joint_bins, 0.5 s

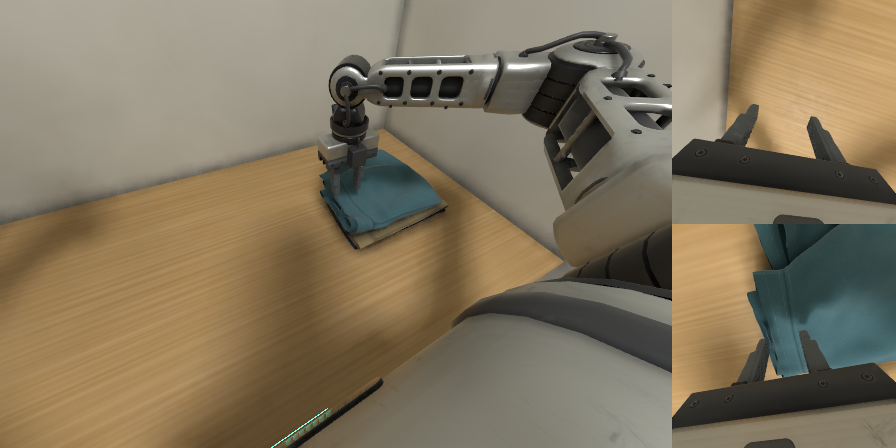R joints 96 54 -99 101 -87 86 49, 451 -251 97, 0 0 -100, -3 -100 0, 43. L joints 110 41 -96 72 -87 107 -149, 523 304 242, -1 17 -98, 1 -98 -17, 69. Torso joints 353. Base. Head -29 49. Camera 109 -38 424, 58 -32 -75, -48 -88 0

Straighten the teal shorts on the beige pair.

158 129 133 87 147 161 87 193 128 128 128 128 128 128 128 159 127 128 128 128 128 128
